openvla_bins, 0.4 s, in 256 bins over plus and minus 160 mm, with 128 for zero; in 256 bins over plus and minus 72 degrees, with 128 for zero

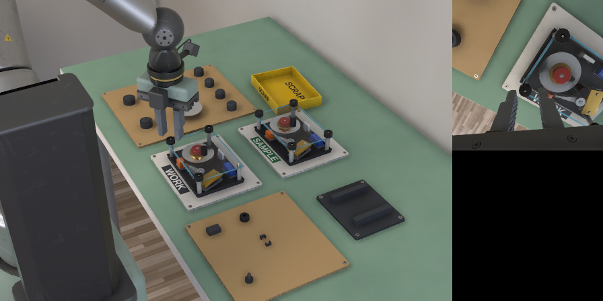R -110 -39 1354, 2 80 59, 90 25 -36, 27. Base. Camera 1657, -2 -80 -60

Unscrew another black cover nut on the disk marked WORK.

127 136 136 129 171 160 62 128 128 128
